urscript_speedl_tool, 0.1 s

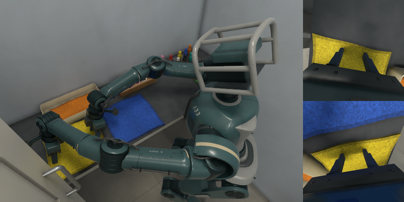R -278 756 475, -24 96 -16, 54 -1 -84, 55. L -437 756 370, -25 95 -17, -54 0 84, 58. Base. Camera 781, -1 75 67, 100 2 0

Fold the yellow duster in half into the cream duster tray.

speedl(in_tool([-0.005, 0.004, 0.002, 0.00, 0.00, 0.00]), a=5) # right
rq_move(120) # right
speedl(in_tool([0.000, 0.000, 0.000, 0.00, 0.00, 0.00]), a=5) # left
rq_move(120) # left
set_base([0.000, 0.000, 0.00])
